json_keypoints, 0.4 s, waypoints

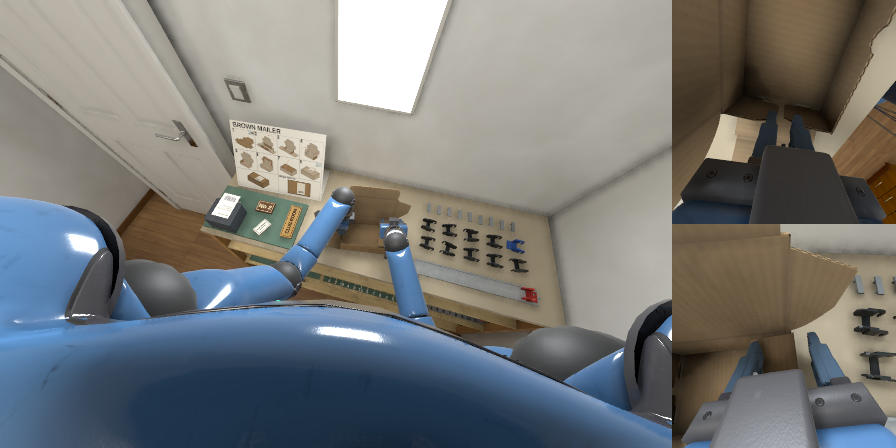R 536 -150 945, 71 -6 -70, 5 -99 14, 60. L 493 47 916, -1 0 -100, -100 -6 1, 20. Base. Head 9 63. Camera 87 10 1751, 45 7 -89, 15 -99 0
{"right": {"points": [450.1, -142.7, 1028.4, 533.8, -110.5, 939.3, 537.8, -189.2, 950.1]}, "left": {"points": [493.7, 47.3, 1036.2, 472.9, 45.5, 916.3, 512.8, 47.9, 916.0]}, "base": [0.0, 0.0, 0.000], "head": [0.151, 1.099]}

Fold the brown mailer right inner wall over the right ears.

{"right": {"points": [452.7, -146.7, 985.8, 535.5, -114.0, 896.0, 539.9, -192.9, 906.8]}, "left": {"points": [495.5, 47.4, 1023.9, 474.5, 45.5, 904.0, 515.4, 48.1, 903.8]}, "base": [-0.2, 0.1, 0.000]}
